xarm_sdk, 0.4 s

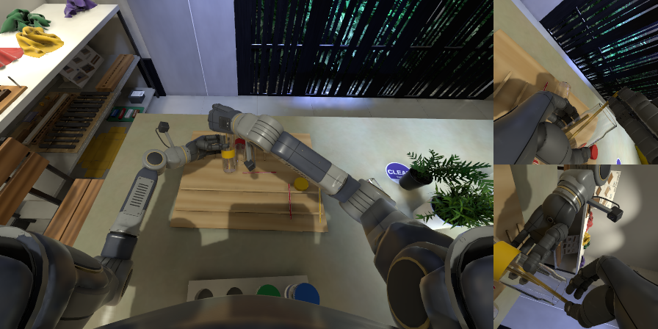R 568 73 224, 85 0 -52, 2 100 4, 9, tips 15 33 125, 24 56 126, 6 57 125, -10 43 56, -22 41 51. L 526 74 148, 5 -100 -2, -87 -5 49, 41, tips 15 -18 124, 21 -74 125, 4 -74 125, -13 -74 122, -27 -70 109. Base. Head 0 57. Camera 103 0 669, 54 0 -84, 0 -100 0
right.set_servo_cartesian([568.0, 73.2, 224.3, 175.3, 58.6, 174.6])
right.set_gripper_position(79)
right.move_thumb(15.3, 32.7, 124.6)
right.move_index(24.4, 56.3, 125.6)
right.move_middle(6.3, 57.0, 125.0)
right.move_ring(-9.8, 43.1, 55.6)
right.move_little(-21.7, 41.5, 50.6)
left.set_servo_cartesian([526.5, 73.9, 148.3, 92.3, -60.4, 0.9])
left.set_gripper_position(361)
left.move_thumb(15.0, -18.2, 124.3)
left.move_index(20.7, -73.9, 125.3)
left.move_middle(3.7, -74.2, 125.4)
left.move_ring(-13.1, -74.5, 121.8)
left.move_little(-27.4, -70.0, 109.2)
base.move(0.0, 0.0, 0.0)
head.move(0.0, 57.3)

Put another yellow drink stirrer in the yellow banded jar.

right.set_servo_cartesian([577.9, 49.4, 242.8, 175.6, 58.1, 174.8])
right.set_gripper_position(188)
right.move_thumb(15.3, 28.7, 124.6)
right.move_index(23.4, 65.7, 125.7)
right.move_middle(6.2, 64.7, 125.1)
right.move_ring(-9.8, 40.6, 63.2)
right.move_little(-21.9, 39.6, 55.7)
left.set_servo_cartesian([526.9, 74.5, 148.1, 92.3, -60.3, 0.9])
left.set_gripper_position(232)
left.move_thumb(15.9, -56.2, 111.3)
left.move_index(20.8, -52.8, 120.1)
left.move_middle(4.6, -61.7, 121.4)
left.move_ring(-12.8, -69.4, 120.9)
left.move_little(-27.4, -69.0, 109.2)
base.move(0.1, 0.0, 0.0)
head.move(0.0, 57.1)
